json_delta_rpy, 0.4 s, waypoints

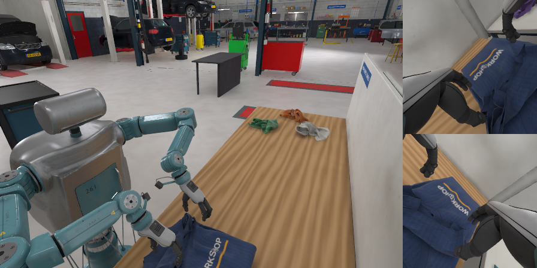R 545 -90 953, 0 0 -100, 100 8 0, 70, tips 15 5 125, 21 89 126, 4 90 125. L 543 102 952, 0 0 -100, -100 6 0, 70, tips 15 -4 124, 21 -89 125, 4 -89 125. Base. Camera 885 -444 1623, -43 78 -45, 88 47 -3

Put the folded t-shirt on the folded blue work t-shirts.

{"right": {"position": {"x": 17.4, "y": -3.6, "z": -3.7}, "rotation": {"roll": -1.3, "pitch": 14.5, "yaw": -0.6}, "grip": 0.72, "thumb": {"thumb_x": 0.1, "thumb_y": 0.0, "thumb_z": 0.0}, "index": {"index_x": 0.0, "index_y": 0.2, "index_z": 0.0}, "middle": {"middle_x": 0.0, "middle_y": 0.2, "middle_z": 0.0}}, "left": {"position": {"x": 17.1, "y": -5.6, "z": -2.6}, "rotation": {"roll": 0.8, "pitch": 14.6, "yaw": 0.1}, "grip": 0.72, "thumb": {"thumb_x": 0.2, "thumb_y": -0.4, "thumb_z": -0.1}, "index": {"index_x": -0.1, "index_y": -0.9, "index_z": 0.0}, "middle": {"middle_x": 0.1, "middle_y": 0.2, "middle_z": 0.0}}, "base": {"forward": 0.1, "left": 0.2, "turn_left": 0.0}}
